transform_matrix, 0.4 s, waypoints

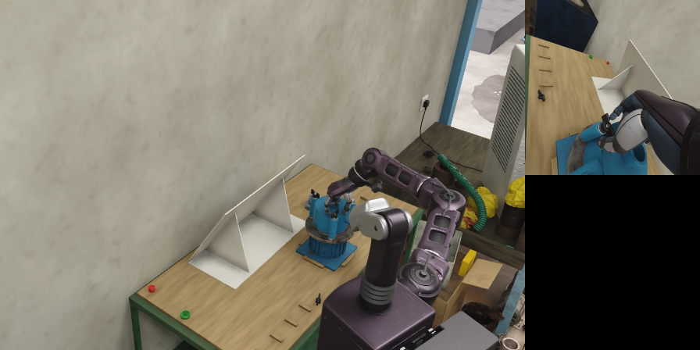R 514 -368 221, 0 0 -100, 56 83 0, 20, tips 13 17 104, 13 62 105, 5 37 62, -8 33 53, -18 33 49. Base. Camera -433 675 1238, 66 -52 -54, -60 -80 5
matrix: -0.828 0.560 -0.005 0.514 0.560 0.828 -0.002 -0.368 0.003 -0.004 -1.000 0.221; gripper: 0.020; thumb: 0.013 0.017 0.104; index: 0.013 0.062 0.105; middle: 0.005 0.037 0.062; ring: -0.008 0.033 0.053; little: -0.018 0.033 0.049
base: 0.000 0.000 0.000

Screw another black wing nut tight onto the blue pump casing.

matrix: -0.828 0.560 -0.002 0.518 0.560 0.828 -0.004 -0.373 -0.001 -0.005 -1.000 0.222; index: 0.012 0.063 0.105; ring: -0.008 0.033 0.056; little: -0.018 0.032 0.050
